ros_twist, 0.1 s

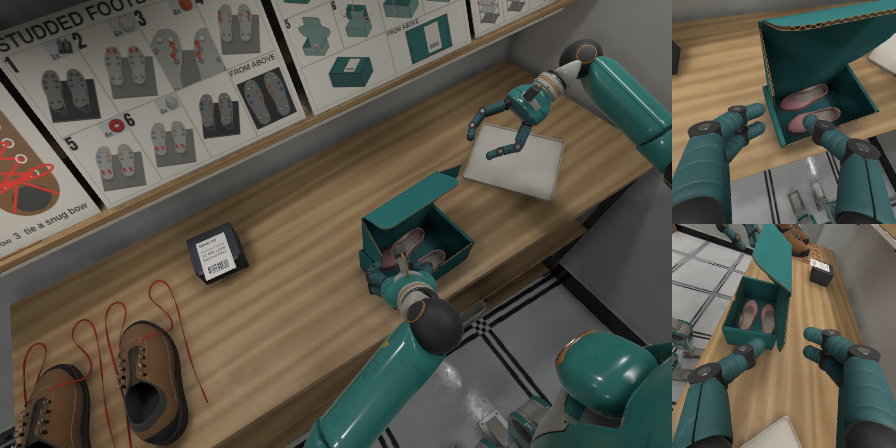R 575 -219 1044, 11 83 -55, 95 7 29, 42, tips 0 -30 145, 12 29 147, -12 29 146. L 472 109 996, 65 -27 -71, -37 -93 2, 42, tips 0 30 145, 12 -29 147, -12 -29 146. Base. Camera 250 319 1636, 49 -23 -84, -55 -83 -10

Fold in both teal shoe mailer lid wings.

right_twist: {linear: {x: 0.036, y: -0.001, z: -0.062}, angular: {x: -0.68, y: 0.75, z: -0.31}}
right_gripper: {position: 0.042}
right_thumb: {thumb_x: 0.000, thumb_y: 0.000, thumb_z: 0.000}
right_index: {index_x: 0.000, index_y: 0.000, index_z: 0.000}
right_middle: {middle_x: 0.000, middle_y: 0.000, middle_z: 0.000}
left_twist: {linear: {x: 0.024, y: 0.024, z: 0.059}, angular: {x: 0.06, y: 0.19, z: 0.50}}
left_gripper: {position: 0.042}
left_thumb: {thumb_x: 0.000, thumb_y: 0.000, thumb_z: 0.000}
left_index: {index_x: 0.000, index_y: 0.000, index_z: 0.000}
left_middle: {middle_x: 0.000, middle_y: 0.000, middle_z: 0.000}
cmd_vel: {linear: {x: 0.000, y: 0.000}, angular: {z: 0.00}}
